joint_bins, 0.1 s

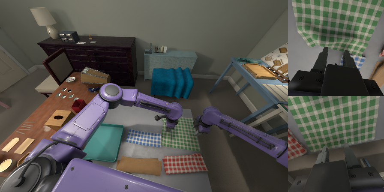R joints 77 62 82 108 -77 -87 -21, 460 -268 74, 1 0 -100, 100 9 0, 42. L joints 90 1 67 81 -64 -79 17, 443 -76 74, 0 0 -100, -100 -8 0, 42. Torso joints 770. Base. Camera 126 18 724, 64 15 -75, 23 -97 0

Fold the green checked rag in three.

123 130 125 130 120 135 127 114 122 127 126 130 120 131 132 114 131 128 128 128
